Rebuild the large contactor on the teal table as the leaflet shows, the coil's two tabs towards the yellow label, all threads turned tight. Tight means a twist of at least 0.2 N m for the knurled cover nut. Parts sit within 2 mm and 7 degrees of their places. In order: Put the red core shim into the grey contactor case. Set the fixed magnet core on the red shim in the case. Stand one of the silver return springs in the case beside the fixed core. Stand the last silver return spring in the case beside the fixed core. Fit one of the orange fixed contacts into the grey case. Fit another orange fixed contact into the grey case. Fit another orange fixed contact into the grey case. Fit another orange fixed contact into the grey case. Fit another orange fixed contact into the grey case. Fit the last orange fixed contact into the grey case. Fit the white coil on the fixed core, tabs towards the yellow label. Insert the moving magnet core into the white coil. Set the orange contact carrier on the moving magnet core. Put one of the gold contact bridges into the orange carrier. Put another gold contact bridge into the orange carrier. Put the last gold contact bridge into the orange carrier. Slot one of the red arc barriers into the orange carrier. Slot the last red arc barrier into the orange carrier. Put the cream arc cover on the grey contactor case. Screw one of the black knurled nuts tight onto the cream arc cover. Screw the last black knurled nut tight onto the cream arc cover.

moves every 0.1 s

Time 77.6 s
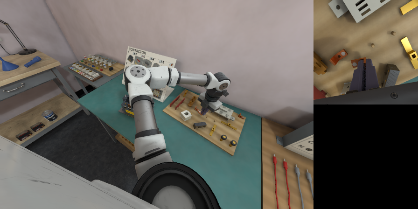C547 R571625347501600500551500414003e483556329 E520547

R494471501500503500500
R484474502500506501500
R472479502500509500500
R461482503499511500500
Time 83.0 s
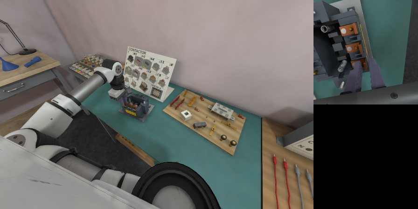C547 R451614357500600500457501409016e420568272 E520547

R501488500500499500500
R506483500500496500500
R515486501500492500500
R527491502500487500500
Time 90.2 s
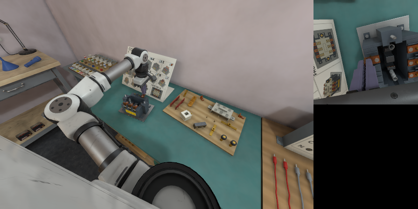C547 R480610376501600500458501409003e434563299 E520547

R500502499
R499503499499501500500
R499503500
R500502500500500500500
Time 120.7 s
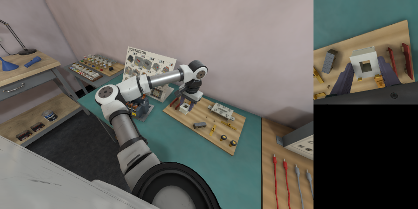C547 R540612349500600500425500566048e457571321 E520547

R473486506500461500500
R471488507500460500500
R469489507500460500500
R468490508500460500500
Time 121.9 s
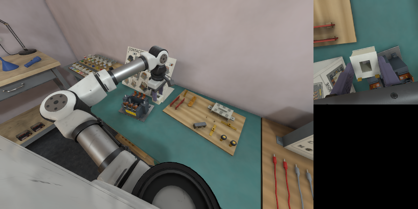C547 R500602358500600500450500413048e435559298 E520547

R467497507500460500500
R467497507500460500500
R467498507500460500500
R468499508500461500500
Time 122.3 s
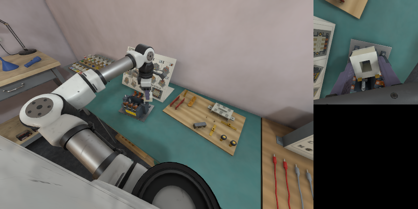C547 R486602361501600500507500400048e431556292 E520547

R469499508501461500500
R469500507501460500500
R470501506500460500500
R472502506500461500500
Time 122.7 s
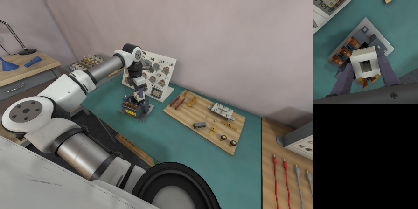C547 R473602365501600500561500421048e429554286 E520547

R476502506500463500500
R481504504500467500500
R488509502500475500500
R494515501500484500500
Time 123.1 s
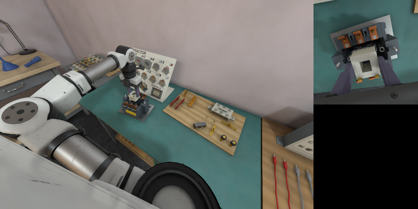C547 R466605366501600500589499454048e428553284 E520547

R498521500500492500500
R500525500
R501523500
R501517500
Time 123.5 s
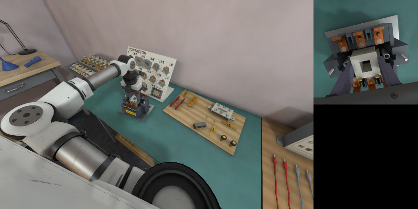C547 R466615366501600500591499458048e427557284 E520547

R500510500
R500504500
hold
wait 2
R500500500
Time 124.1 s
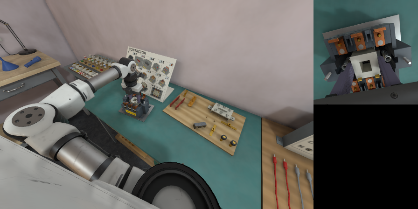C547 R466617366501600500591499458048e427558285 E520547

R500502500
R500503500
hold
R500501500
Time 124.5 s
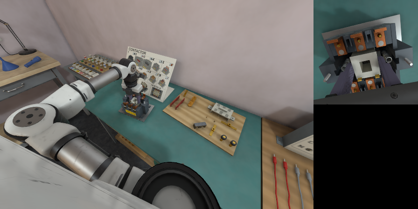C547 R466618366501600500591499458048e426558285 E520547

R500502500
R501503500
R501504500
R500504500
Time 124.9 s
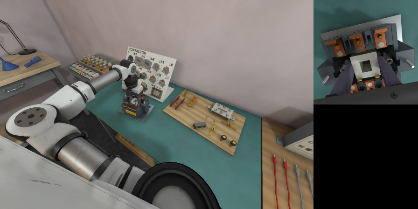C547 R466620367501600500591499458048e426559285 E520547

R500504499
R500504499
R500505500
R500504500
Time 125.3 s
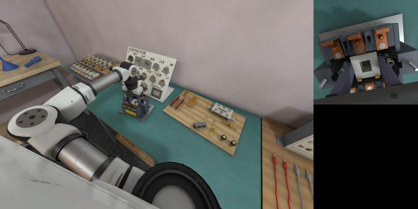C547 R466622366501600500591499458048e426560285 E520547

R500504500
R500503500
R500502500
R500501500
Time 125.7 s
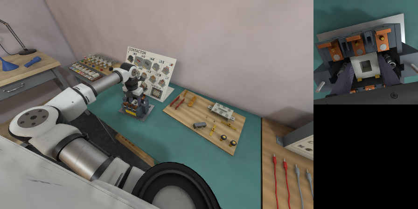C547 R466623366501600500591499458048e426561285 E520547

hold
hold
R500500500499500501510
R500500500499500501504
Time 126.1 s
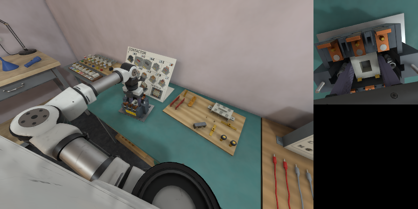C547 R466624367500600500591500458048e426561285 E520547

R500500500500500500500
hold
hold
hold
R500499500
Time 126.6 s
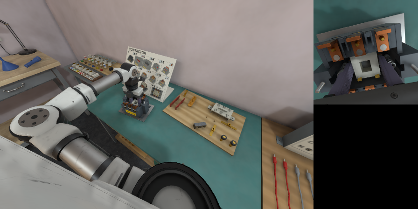C547 R466624366501600500591500458052e426561285 E520547

R500491500
R500482500
R500475500
R500472500
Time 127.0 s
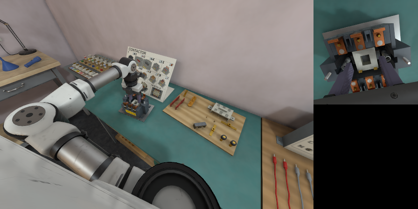C547 R466616366500600500591500458052e427558285 E520547

R503475499500502500500
R509482497500505500500
R519490493500508500500
R529494489500510500500
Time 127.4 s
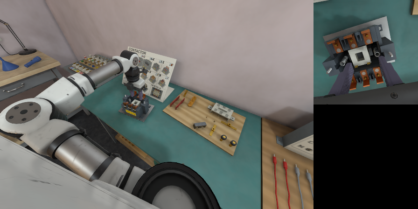C547 R472609364500600500587500450052e428554285 E520547

R539498485500512500500
R547500483500514500500
R550501482500514500500
R551502481500514500500
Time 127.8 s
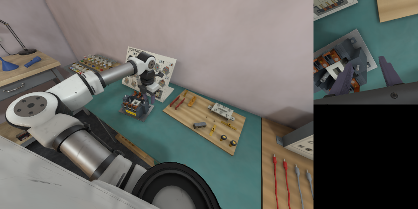C547 R491609357500600501575501434052e430552288 E520547

R551503481499513499500
R551504481499513499500
R551505481500513500500
R551505481500513500500
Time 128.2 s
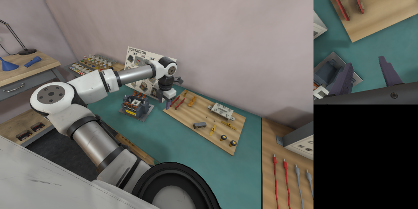C547 R513611349500600500561500421052e437551297 E520547

R551505482500513500500
R550506482500513499500
R550507481500513499500
R550508481500513500500
